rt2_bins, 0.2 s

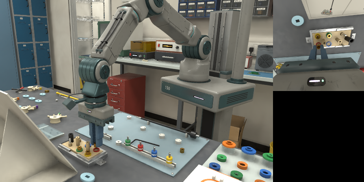R 664 149 48, 0 0 -100, 29 -96 0, 13. Camera 922 724 385, -56 -79 -27, -82 57 2

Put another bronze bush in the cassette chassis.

0 127 128 127 128 128 128 254
